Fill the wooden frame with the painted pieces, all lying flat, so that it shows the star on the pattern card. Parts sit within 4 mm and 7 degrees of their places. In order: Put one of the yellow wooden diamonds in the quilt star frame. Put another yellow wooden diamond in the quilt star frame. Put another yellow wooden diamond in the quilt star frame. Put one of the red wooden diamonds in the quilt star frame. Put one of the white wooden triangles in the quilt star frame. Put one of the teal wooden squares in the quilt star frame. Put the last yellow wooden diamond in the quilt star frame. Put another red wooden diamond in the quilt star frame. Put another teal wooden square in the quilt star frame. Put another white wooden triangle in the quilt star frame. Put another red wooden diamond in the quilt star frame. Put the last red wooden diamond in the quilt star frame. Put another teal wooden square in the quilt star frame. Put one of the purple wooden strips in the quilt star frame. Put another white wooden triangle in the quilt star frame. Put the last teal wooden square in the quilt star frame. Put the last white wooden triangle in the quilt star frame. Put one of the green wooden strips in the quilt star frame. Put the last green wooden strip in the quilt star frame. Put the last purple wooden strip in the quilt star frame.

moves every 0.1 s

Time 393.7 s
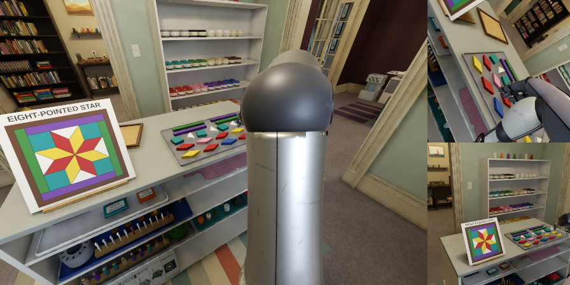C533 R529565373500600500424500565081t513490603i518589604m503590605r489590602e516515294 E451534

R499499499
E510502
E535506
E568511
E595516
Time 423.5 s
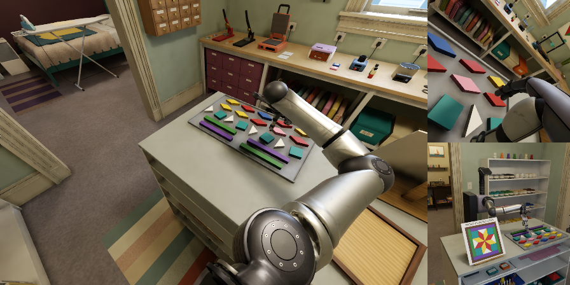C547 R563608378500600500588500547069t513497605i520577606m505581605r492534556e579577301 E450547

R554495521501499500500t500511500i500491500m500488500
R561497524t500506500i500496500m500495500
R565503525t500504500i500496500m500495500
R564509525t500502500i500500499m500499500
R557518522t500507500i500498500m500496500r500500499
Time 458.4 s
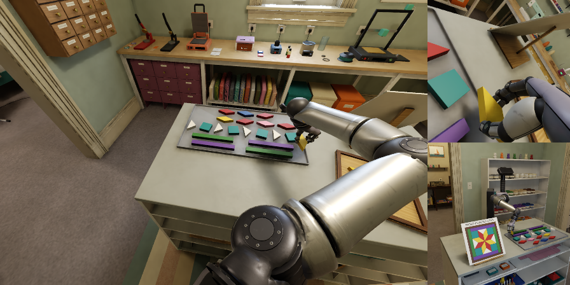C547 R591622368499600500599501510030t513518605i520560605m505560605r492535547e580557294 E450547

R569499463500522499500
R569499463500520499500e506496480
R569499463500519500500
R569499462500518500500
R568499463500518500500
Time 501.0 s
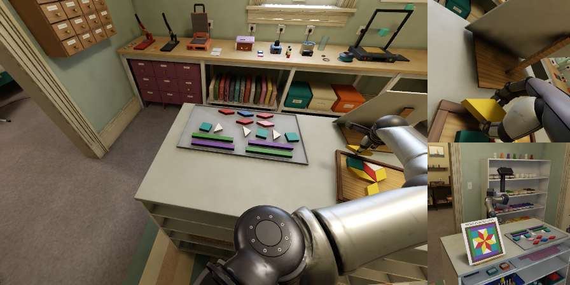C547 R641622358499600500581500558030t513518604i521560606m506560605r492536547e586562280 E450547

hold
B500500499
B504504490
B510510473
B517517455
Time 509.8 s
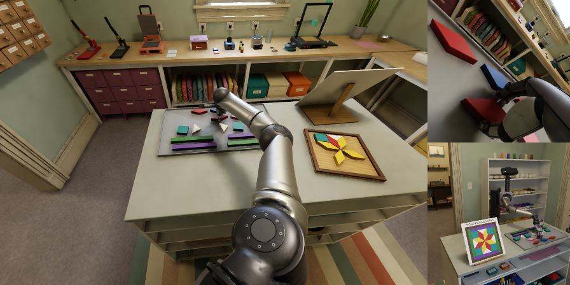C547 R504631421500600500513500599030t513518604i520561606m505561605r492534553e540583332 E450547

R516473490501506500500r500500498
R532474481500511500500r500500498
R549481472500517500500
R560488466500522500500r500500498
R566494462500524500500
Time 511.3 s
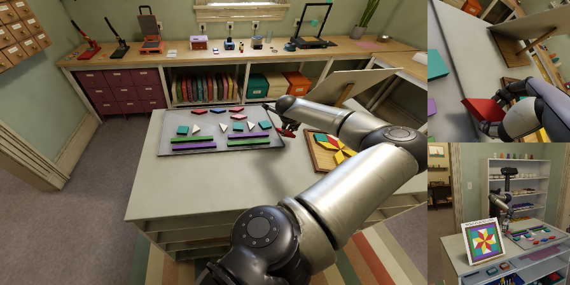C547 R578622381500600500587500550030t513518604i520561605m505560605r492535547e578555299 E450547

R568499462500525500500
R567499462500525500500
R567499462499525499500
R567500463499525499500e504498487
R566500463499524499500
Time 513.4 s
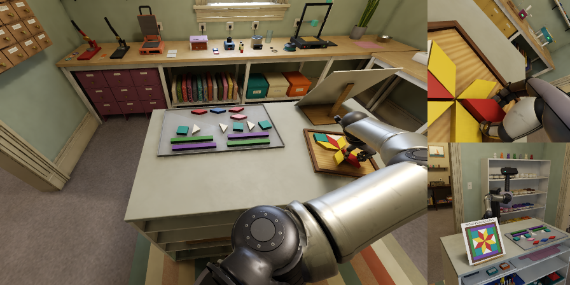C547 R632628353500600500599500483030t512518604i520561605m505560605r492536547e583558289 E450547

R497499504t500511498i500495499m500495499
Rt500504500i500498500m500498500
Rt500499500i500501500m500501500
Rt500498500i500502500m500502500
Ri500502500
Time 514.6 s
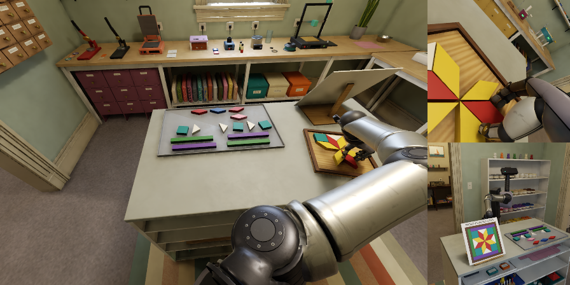C547 R632628354500600500599500484036t512515605i519563605m505564606r492535547e583558290 E450547

R491486502500498500500t501488500i501512500m500511500r500498505
R482481504500495500500m500510500r500499505
R466479508500491500500r500500504
R451481512500487500500r500500503
R437485516500483500500e496482495
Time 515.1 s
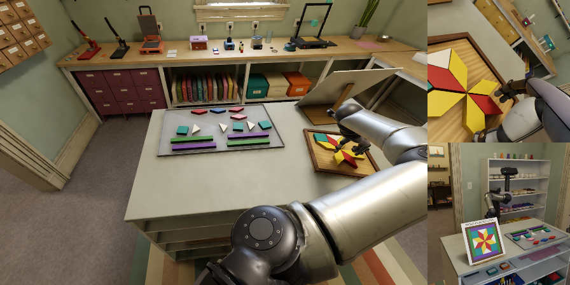C547 R622621356500600500600500492059t513503605i520575605m505575606r492534554e582553287 E450547

R429490518499481500500
R424495520499480500500
R422498520500479500500
R422499520500479500500
R423500519500479501500
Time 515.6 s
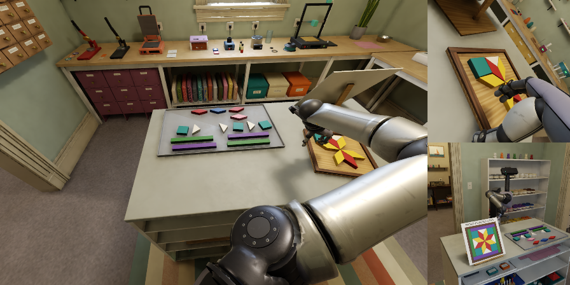C547 R591618364501600500598499522060t513503605i520575605m505576606r492534555e580549288 E450547

R423500519500479501500e493503521
R423500519500479501500e491505525
R423499519500479500500
R423499519500480500500
R423500520500480500500
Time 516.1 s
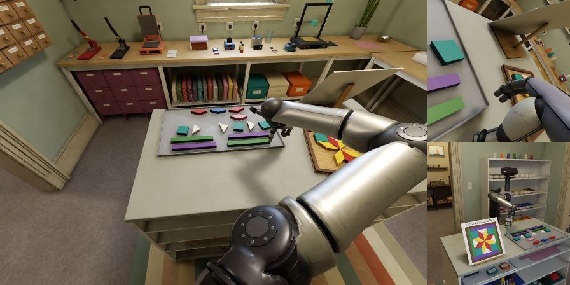C547 R558618373501600500586500551060t513503605i520575605m505576606r492534555e577552299 E450547

R423500520500479501500
R423500519500479501500
R423499519500479500500
R423499519500479500500
R423500519500479500500
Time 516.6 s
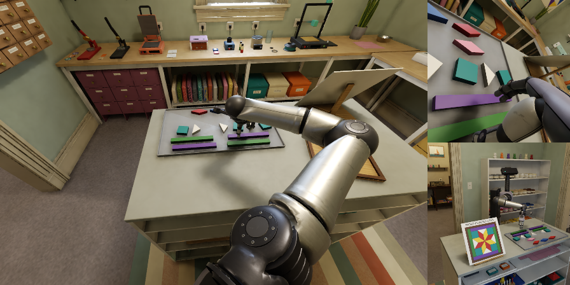C547 R525618381501600499566500575060t513503605i520575605m505576606r492534555e568564315 E450547

R424500519501479501500
R424500519501479501500
R424499519501479500500
R423499519500479500500
R423500518501479500500
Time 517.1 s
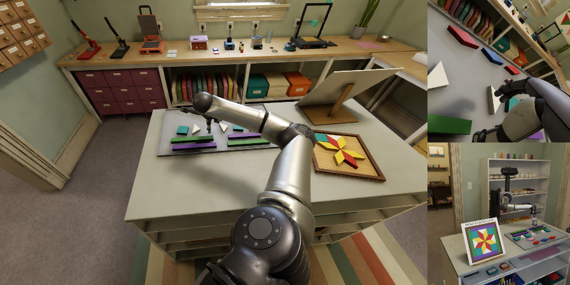C547 R492618389500600499539500592060t513503605i520575605m505576606r492534555e549579329 E450547

R425502518501480500500
R431504517501481500500
R439506515501483500500
R452510511501487501500
R466511508501491501500
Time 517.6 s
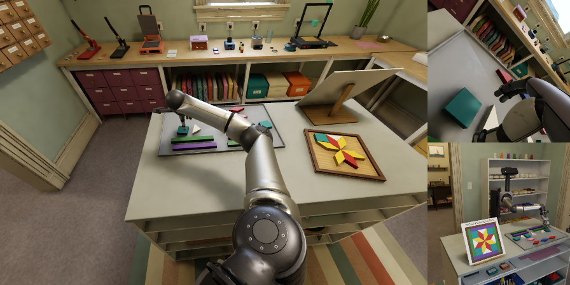C547 R466620396501600499515500599060t513503605i520575605m505576606r492534555e526585335 E450547

R482508504501495501500
hold
hold
R500500499500500500500
hold
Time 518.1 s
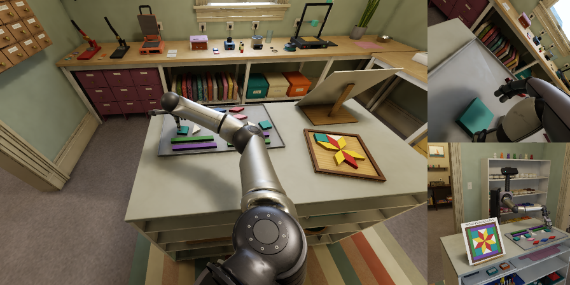C547 R459623398500600500509500600060t513503605i520575605m505576606r492534555e522586335 E450547

hold
R500505499
R501511498
R501518498
R500520498t500503500i500497500m500497500
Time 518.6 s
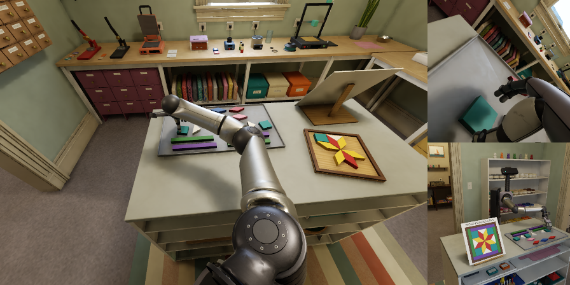C547 R459626398500600500509500600060t513503605i520575605m505576606r492534555e522587335 E450547

R500517499i500498500m500498499
R500513499t500502500i500497500m500497500
R500507499t500504500i500495500m500495500
Ri500495500
Rt500504500i500495500m500495500
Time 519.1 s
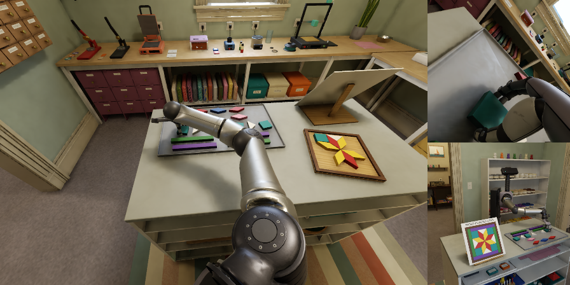C547 R459632398500600500509500600050t513507605i520570605m505570605r492534555e522589334 E450547

Rt500504500i500495500m500495500
Rt500499500i500495500m500495500
Rt500501500i500499500m500499500
Rt500508499i500498499m500498499r500500499
Rt500515499i499496500m500496499r500500497
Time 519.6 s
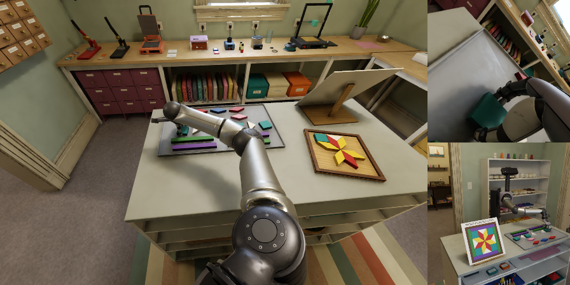C547 R459632398500600500509500600047t513507605i520567605m505567606r492534555e522589334 E450547

Rt501516498i499494499m500494498
R500497499t501516498i499492499m500492498
R500487498i499491499m500491498r500500498
R503477498500501500500r500500498
R518472493500507500500r500500498e515493500
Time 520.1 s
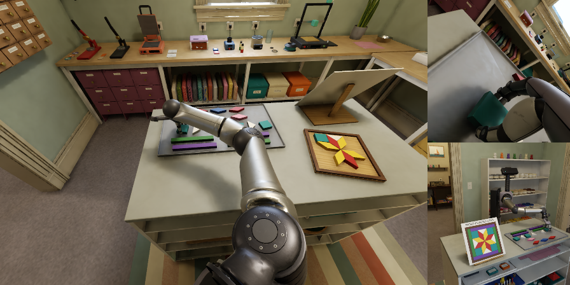C547 R459629397500600500509500600045t513510604i520567605m505567605r492534551e523587334 E450547

R538475488500514500500e529493498
R558482483500521500500i500492499r500500498
R570488480500525500500
R575493478500527500500
R577497477500527500500r500501499
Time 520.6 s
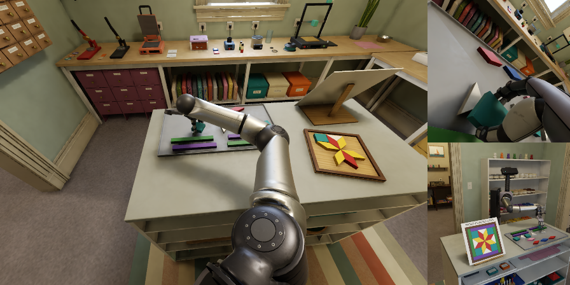C547 R482622391499600500537500593044t513510604i520566605m505566605r492534549e540583332 E450547

R577499477500527499500
R577500477499526499500
R577499477499525499500
R577499478499524500500r500501499
R577499478500524500500e540468465
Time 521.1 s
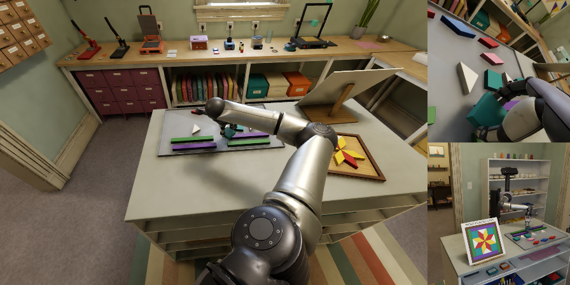C547 R515622382500600500569500572044t513509604i520566605m505566605r492535548e561572321 E450547

R577499478499523500500e534467464
R577499477499522499500
R576499478499521499500
R576499478500521500500
R576499478500520500500e519478462
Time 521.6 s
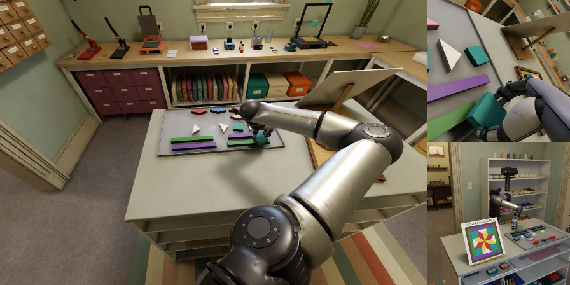C547 R549622374500600500589500546044t513509604i520566605m505566605r492536547e575559305 E450547

R576499478500519500500e516480463
R575498478500519499500e512484468
R575498478500518500500e511490470
R575499478500517500500e509492473
R576499478500516500500
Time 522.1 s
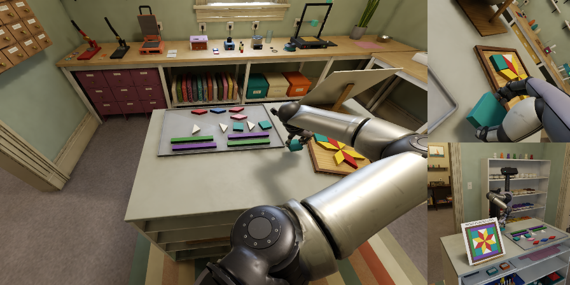C547 R579621366500600500598500522044t513509604i520566605m505566605r492536547e581553291 E450547

R576499478500515499500
R575499478500515499500
R575499478500514499500
R575499479500513499500
R574499479500512499500
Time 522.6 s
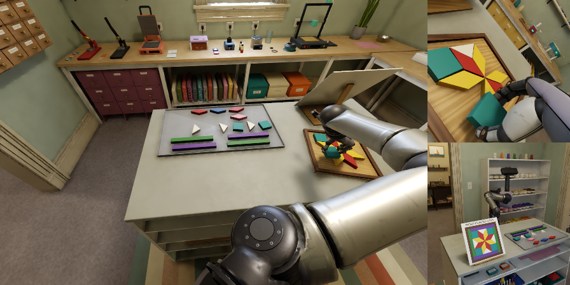C547 R615622356499600500600501498044t513509604i520566605m505566605r492536547e583554284 E450547

R569500480500511499500
R561502482500509500500
R547503486500507499500
R534504490500505499500
R518503494
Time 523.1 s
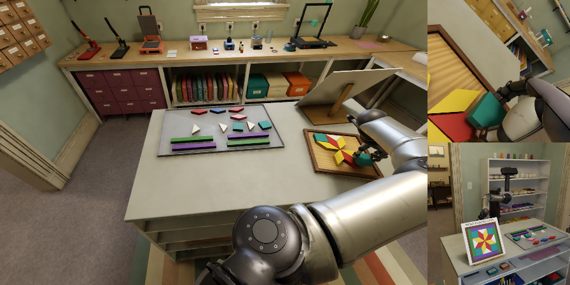C547 R640623349500600500599500485044t513509604i520566605m505566605r492536547e584560285 E450547

R507501498
hold
hold
hold
R499502500
R499505500
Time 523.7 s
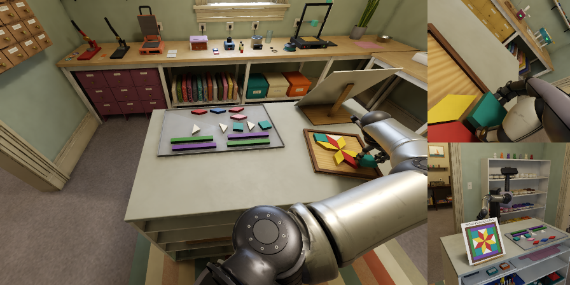C547 R643624348500600500599500484044t513509604i520566605m505566605r492536547e584561286 E450547

R499509500
R499510500
R498508501500501500500
R497504501
R496501502
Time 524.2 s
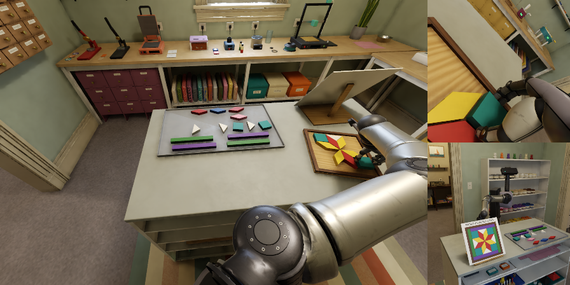C547 R643628348500600500599500483044t513509604i520566605m505566605r492536547e584563287 E450547

Rt501512499i499494499m500494499
R497499501t500504500i500498500m500498500
Rt500499500i500501500m500501500
Rt500498500i500502500m500502500
Rt500498500i500503500m500503500
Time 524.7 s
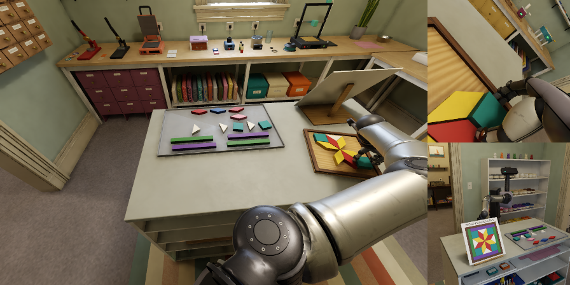C547 R642628349500600500599500483048t513507605i520568605m505568605r492536547e584563288 E450547

Ri500502500m500502500
Ri500502500m500502500
Rt500501500r500499504
hold
Rr500499505
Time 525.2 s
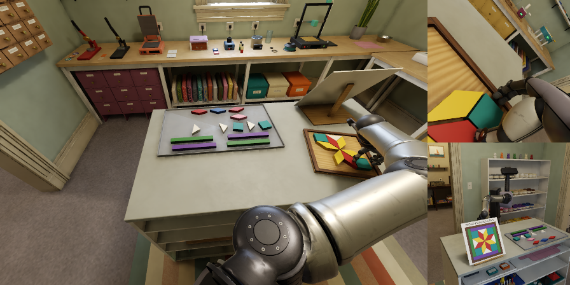C547 R642628349500600500599500483051t513507605i520570605m505570605r492535550e584563288 E450547

Rr500499505
hold
Rt500497500i500504500m500504500
R498496499r500500501
R497492500
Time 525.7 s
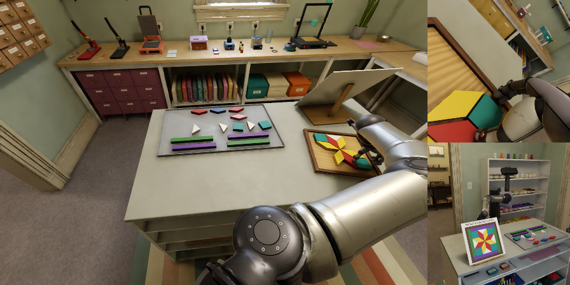C547 R642628349500600500599500483055t513506605i520573605m505573605r492534555e584563287 E450547

R491485503500499500500
R482480507500498500500e497485499
R466479513500496500500
R450481519500495500500t500504500i500496500m500496500
R436486525500493500500t500505500i500495500m500495500
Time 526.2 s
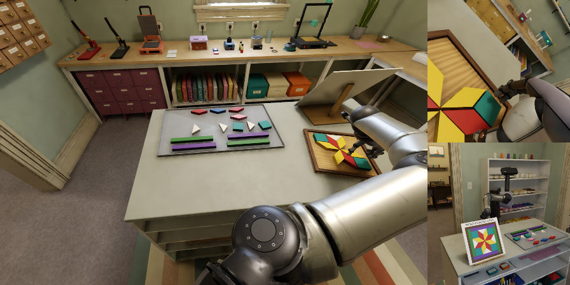C547 R635621352500600500599500486057t513505605i520574605m505574605r492534555e583556286 E450547

R428491529500493500500i500495500m500495500
R425495531500492500500t500504500i500496500m500496500
R423498531500492500500t500503500m500498500
R423499531500492500500m500498500
R423500531500492500500t500504500i500497500m500497500e488504530
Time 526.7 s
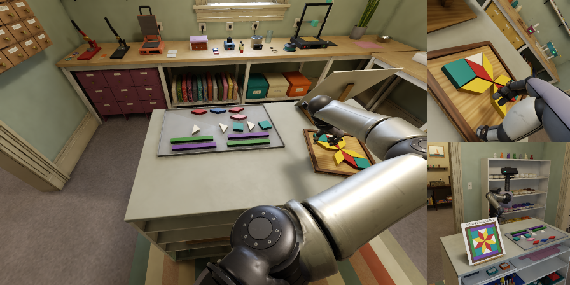C547 R605618364501600500600499497045t513511605i520568605m505568605r492534555e580554292 E450547

R424499531500492500500t499500500i500499500m500499500
R423500531499492500500
R423500531500492501500t500499500
R423500531500492501500
R424499531500492500500
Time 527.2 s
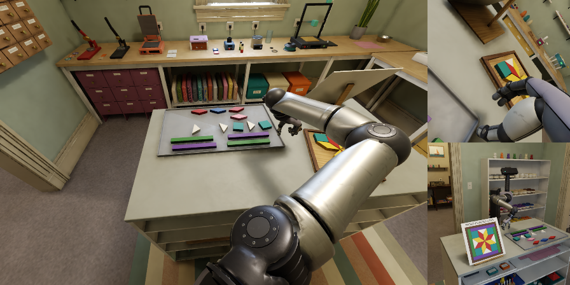C547 R569618379500600500599500510043t513512605i520566605m505567605r492534555e573560307 E450547

R424499530500492500500
R423500530500492500500
R424501530500492500500
R424502530500492500500
R425502530501492500500
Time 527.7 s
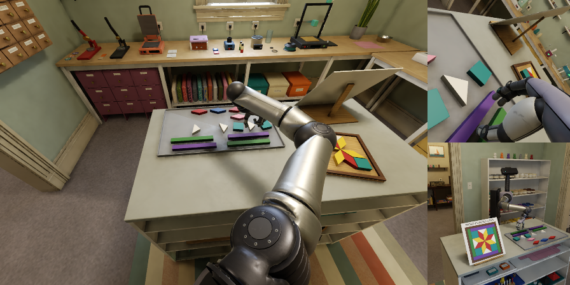C547 R536619392500600499598500522042t513512605i520566605m505567605r492534555e557575325 E450547

R429503528501492500500
R436505525501493500500
R450509519501494500500
R465511513501496500500
R481508507
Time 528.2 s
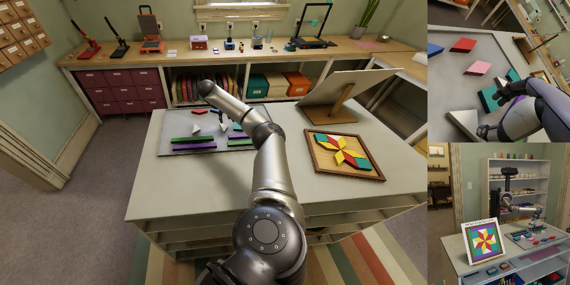C547 R511622402500600500595500531042t513512605i520566605m505567605r492534555e534582334 E450547

R492504502
hold
hold
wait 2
R501499499
hold
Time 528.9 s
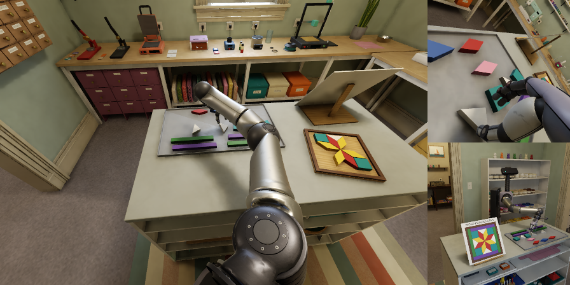C547 R509623403500600500595500532042t513512605i520566605m505567605r492534555e532583334 E450547

R501499498
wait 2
R500499499
hold
R500502499
R499508499
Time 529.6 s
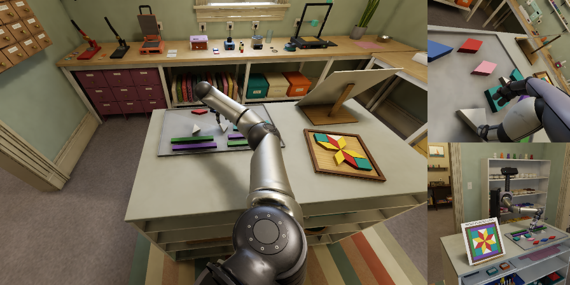C547 R509623403500600500595500532042t513512605i520566605m505567605r492534555e532583334 E450547

R499515499500499500500
R499519499
R500519499t500502500i500499500m500499500
R500515499t500507499i499497500m500497499r500500499
R500510499t500505500i500495500m500495500r500500501
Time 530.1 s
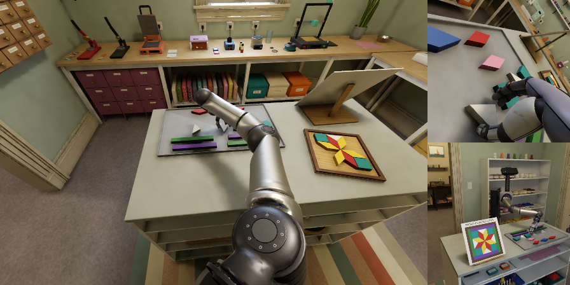C547 R509631403500600500595500533040t513514604i520566605m505566605r492534555e532585334 E450547

Rt500505500i500495500m500495500
Rt500503500i500495500m500496500r500500501
Rt500504500i500495500m500495500
Rt500504500i500495500m500495500
Ri500495500m500495500
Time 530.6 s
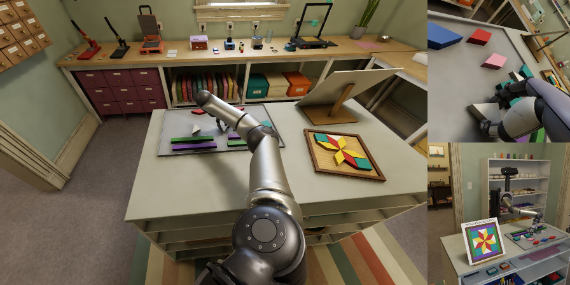C547 R509632403500600500595500533028t513519604i520559605m505560605r492534556e532585334 E450547

Rt500501500i500499500m500499500
Rt500506499i499498499m500498499r500500498
Rt500509498i499497499m500497499
Rr500500497
R500494498t501509498i500495499m500495499
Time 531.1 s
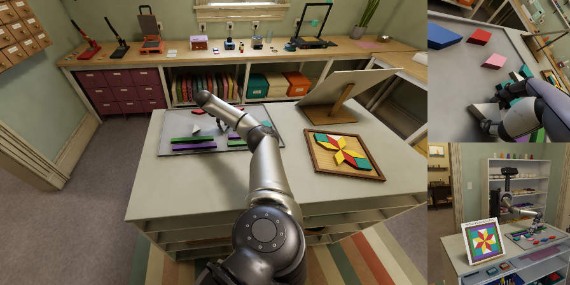C547 R509632403500600500595500533025t513520604i520557605m505558605r492534553e532585334 E450547

R500483498r500500498
R495474492500497500500m500495498r500500498
R486470480500492500500r500500498
R475474464500486500500
R465482450500480500500t500509498r500500498
